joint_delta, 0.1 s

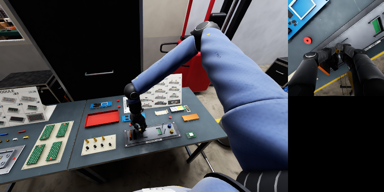R joints 101 20 -126 123 -60 -5 -42, 549 -66 54, -5 -6 -100, -65 -75 7, 0, tips 0 -12 177, 15 8 178, -15 11 178. Torso joints 809. Base. Head -12 43. Camera 139 -21 780, 71 -14 -68, -20 -98 0

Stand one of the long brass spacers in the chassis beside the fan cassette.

R500500500500500500500501t500504498i500498499m500497499 B500500500 E499500
